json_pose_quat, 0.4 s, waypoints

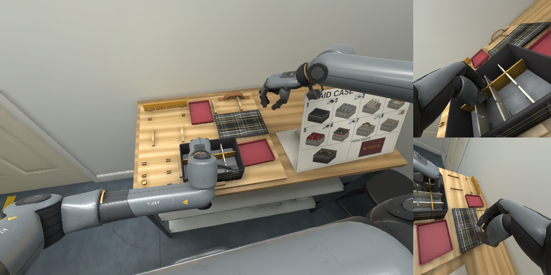R 530 -329 209, 1 0 -100, 75 66 1, 13, tips 16 33 123, 25 62 125, 6 62 124, -13 40 66. L 460 -81 66, 15 0 -99, -98 10 -15, 4, tips 16 -37 124, 25 -58 125, 6 -57 125, -14 -43 57. Base. Head -13 55. Camera 121 -16 684, 56 -13 -82, -22 -98 0
{"right": {"position": [0.530, -0.329, 0.209], "rotation": [0.002, 0.411, 0.912, 0.003], "gripper": 0.013, "thumb": [0.016, 0.033, 0.123], "index": [0.025, 0.062, 0.125], "middle": [0.006, 0.062, 0.124], "ring": [-0.013, 0.040, 0.066]}, "left": {"position": [0.460, -0.081, 0.066], "rotation": [0.056, -0.667, 0.741, -0.052], "gripper": 0.004, "thumb": [0.016, -0.037, 0.124], "index": [0.025, -0.058, 0.125], "middle": [0.006, -0.057, 0.125], "ring": [-0.014, -0.043, 0.057]}, "base": [0.000, 0.000, 0.000], "head": [-0.222, 0.960]}

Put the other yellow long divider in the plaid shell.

{"right": {"gripper": 0.012, "thumb": [0.017, 0.033, 0.123], "ring": [-0.013, 0.041, 0.066]}, "left": {"position": [0.461, -0.081, 0.069], "gripper": 0.013, "thumb": [0.016, -0.032, 0.124], "index": [0.025, -0.062, 0.125], "middle": [0.006, -0.062, 0.125], "ring": [-0.013, -0.041, 0.065]}, "head": [-0.221, 0.960]}
